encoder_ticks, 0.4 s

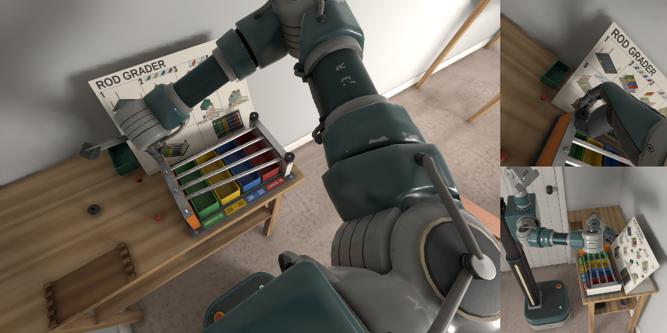R joints 100 27 -118 111 -130 65 -81, 538 -3 140, 0 1 -100, 100 0 0, 21, tips 16 27 124, 24 62 126, 6 65 126, -10 43 56, -22 42 51. Torso joints 702. Base. Head -32 59. Camera 112 -38 628, 44 -28 -85, -53 -85 0
3191,2354,708,3309,566,2788,1129,21,16,27,124,24,62,126,6,65,126,-10,43,56,-22,42,51,702,0,0,2048,1684,2714

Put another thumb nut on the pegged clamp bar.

3184,2352,706,3304,559,2786,1132,6,15,39,122,23,57,125,6,59,123,-10,43,55,-21,41,51,702,0,0,2048,1684,2714
